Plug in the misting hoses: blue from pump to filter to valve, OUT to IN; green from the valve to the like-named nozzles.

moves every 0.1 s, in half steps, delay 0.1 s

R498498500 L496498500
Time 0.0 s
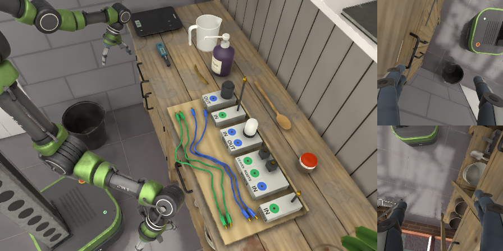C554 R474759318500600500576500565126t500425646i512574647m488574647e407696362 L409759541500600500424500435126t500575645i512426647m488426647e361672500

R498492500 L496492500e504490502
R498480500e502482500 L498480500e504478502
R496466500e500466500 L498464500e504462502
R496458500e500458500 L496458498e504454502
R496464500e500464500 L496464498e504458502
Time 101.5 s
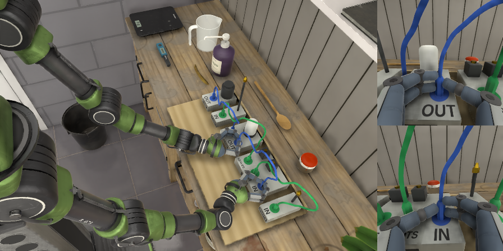C554 R572755369593507535536494407007t500489628i512512631m488514631e460698312 L554755417593504536535507407007t500512628i512489630m488487631e430695409

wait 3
Rt500513492
Rt500508494i500493495m500492495 L496498500t500492495i500507496m500508496
R494500498t500499499i500500498m500499498 L494498498t500501499i500499499m500500498
R490500496t500492501i500506499m500504499 L490498496t500507501i500494500m500495500
R482496495t500492501i500507500m500505499 L480496493t500507502i500493500m500494500
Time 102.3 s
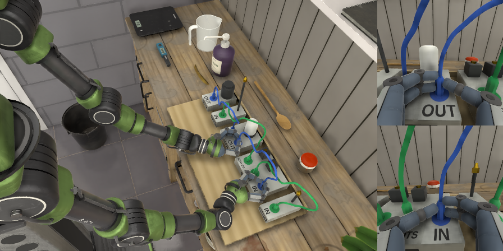C554 R572755369593507535535494407009t500487628i512513630m488514631e460698312 L554754417593503536536507407010t500514628i512488630m488486631e430695409

R470494491t500492502i500507501m500505500 L470492489t500507502i500493500m500495500
R462486485t500497501i500503501m500503501 L460486487t500503501i500497500
R455484483 L456482485m500499500
R466486487t500501500 L466486487
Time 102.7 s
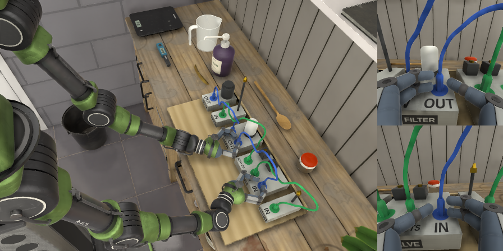C554 R568754367593507535536494407022t500479630i512519631m488519631e452700309 L550753415593504536535507407022t500520630i512481630m488481631e421698408

L480490493m500501500
Rm500499500
hold
R498498500
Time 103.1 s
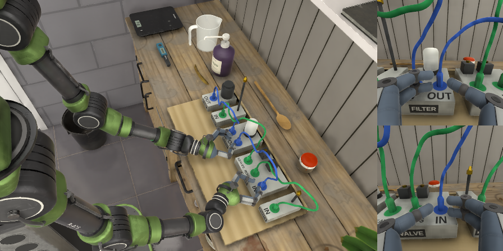C554 R565753366593507535535494407021t500480630i512519631m488519631e449701308 L547752414593504536535507407022t500520630i512481630m488481631e417700407

hold
hold
R488494490t500496500i500504500m500504500 L484494500t500504500i500496500m500495500
R479488481t500488500i500512500m500512500 L472490501t500511500i500488500m500488500
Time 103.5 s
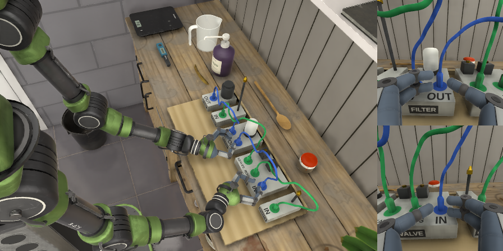C554 R565753366593507535535494407021t500480630i512519631m488518631e449701308 L547752414593504536535507407022t500520630i512481630m488482631e417700407

R467480465i500511500 L450482504
R453474451 L432474506
R444468442 L418468508
R442468440 L416466509i500499500
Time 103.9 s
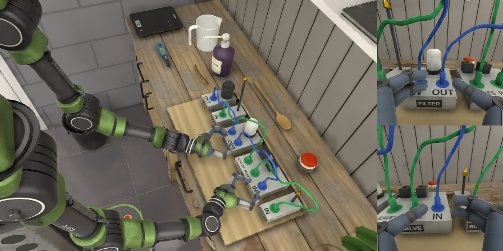C554 R560750360593507535536494407043t500469630i512530631m488529631e439703305 L539750414593504536535507407043t500531630i512470630m488471631e404702407

R450472449 L426470508
R463478461 L444478506
R477486477 L466486503
hold
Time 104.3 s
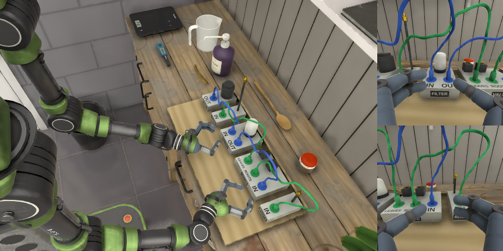C554 R552746352593507535536494407045t500468630i512530631m488530631e429703302 L528745416593504536535507407044t500531630i512469630m488470631e393703406

hold
L496498500
hold
hold
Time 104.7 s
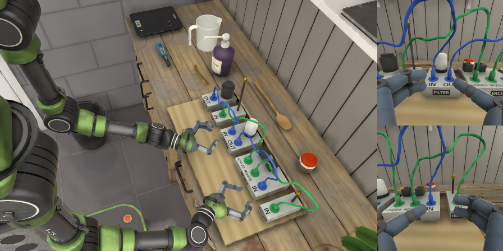C554 R552745352593507535536494407045t500468630i512530631m488530631e429703302 L527745416593504536535507407044t500531630i512469630m488470631e392703406

hold
hold
hold
hold
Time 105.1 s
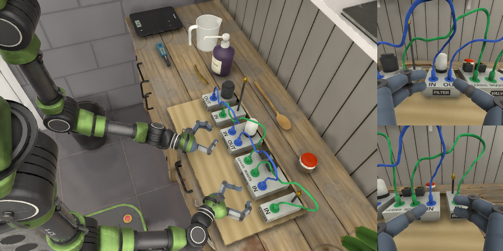C554 R551745352593507535535494407045t500468630i512530631m488530631e429703302 L527745416593504536535507407044t500531630i512469630m488470631e392703406

hold
hold
hold
hold
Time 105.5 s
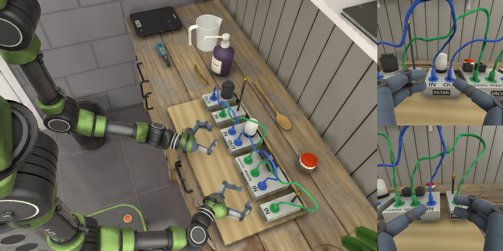C554 R551745352593507535535494407045t500468630i512530631m488530631e429703302 L527745416593504536535507407044t500531630i512469630m488470631e392703406

hold
hold
hold
hold
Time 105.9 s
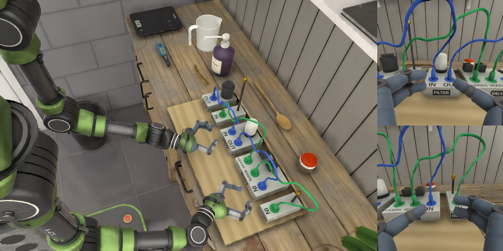C554 R551745352593507535535494407045t500468630i512530631m488530631e429703302 L527745416593504536535507407044t500531630i512469630m488470631e392703406

done
